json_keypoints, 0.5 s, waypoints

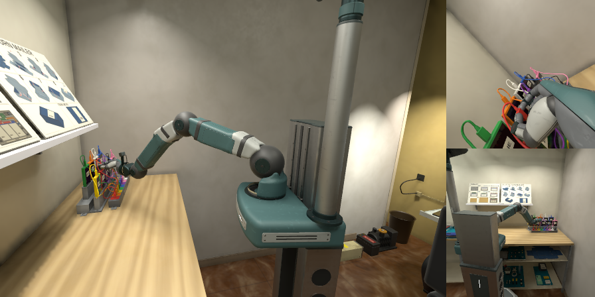R 798 -377 182, 99 13 -8, 13 -99 -1, 0, tips 17 36 107, 18 58 109, 6 44 65. Base. Camera 251 696 501, -6 -98 -20, -100 6 3
{"arm": {"points": [679.7, -392.9, 191.7, 796.9, -366.7, 182.6, 799.6, -387.0, 182.4], "thumb": [17.2, 35.9, 106.8], "index": [18.5, 58.3, 108.7], "middle": [6.3, 44.3, 65.2]}, "base": [0.0, 0.0, 0.000]}

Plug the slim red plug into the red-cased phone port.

{"arm": {"points": [681.8, -394.6, 189.5, 799.0, -368.5, 180.3, 801.6, -388.4, 180.1], "thumb": [18.0, 40.4, 105.3], "index": [19.2, 54.2, 106.7], "middle": [6.3, 44.3, 65.3]}, "base": [0.1, 0.0, 0.000]}
